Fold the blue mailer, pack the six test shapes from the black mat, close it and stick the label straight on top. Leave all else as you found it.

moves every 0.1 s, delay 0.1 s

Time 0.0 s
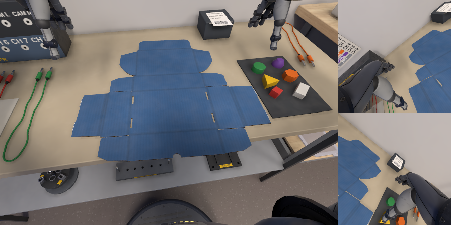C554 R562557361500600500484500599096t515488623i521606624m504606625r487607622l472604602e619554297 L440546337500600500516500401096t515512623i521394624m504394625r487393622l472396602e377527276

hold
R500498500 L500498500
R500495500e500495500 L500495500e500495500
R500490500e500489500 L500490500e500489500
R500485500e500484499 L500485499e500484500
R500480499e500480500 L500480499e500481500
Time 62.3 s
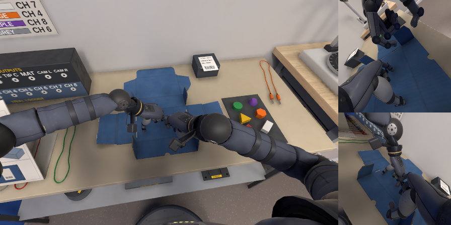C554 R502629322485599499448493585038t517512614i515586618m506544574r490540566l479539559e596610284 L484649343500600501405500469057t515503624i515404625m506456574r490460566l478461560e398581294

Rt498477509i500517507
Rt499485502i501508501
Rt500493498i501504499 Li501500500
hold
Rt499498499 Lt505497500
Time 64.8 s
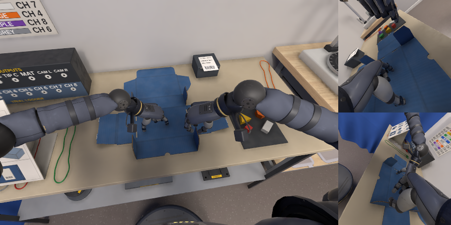C554 R522623324500600510400499506007t515530623i516561624m506543573r490540565l479539559e618583287 L484649344500600501405500470057t515502625i515404626m506456574r490460566l478461560e398581294

R508507497508487500500
R507510498506488500500
R506514499504491499500i499503500
R503517500503495500500 Li501501500
R502512501
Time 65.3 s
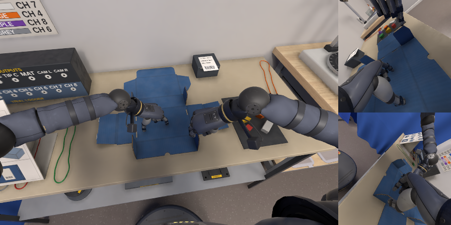C554 R525629322497598520401500487013t515527624i515567625m506544574r490540566l479539560e620582283 L484649344500600501405500469057t515502625i515404626m506456574r490460566l478461560e398581294

R501504501500499500500
Li500501500
Lt504497501
R499502501t500505500i500497500
R500508502t500506500i500496500
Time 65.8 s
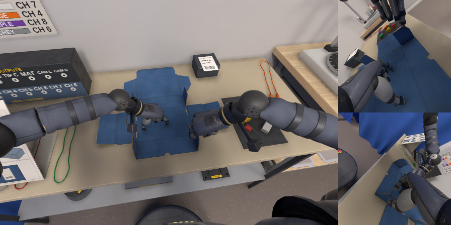C554 R525630322497598521401500486013t515527624i515566625m507544574r490540566l479539560e620582283 L484649344500600501405500469057t515503625i515404625m506456574r490460566l478461560e398581294

R502515503
R501515503t499505500i500496500
R500512501t500504500i501496500
Rt500504500 Lt504497500
R500502501t500504500i500496500
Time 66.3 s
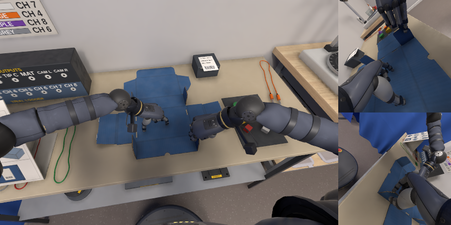C554 R526636323497598520401500486002t515535624i516560625m506544574r490540566l479539560e620584282 L484649343500600501405500469057t515503625i515404625m506456574r490460566l478461560e398581294

Rt500504500i500496500
Rt500504500i500496500
Rt500504500i501496500
Rt500504500i501496500
Rt500502500
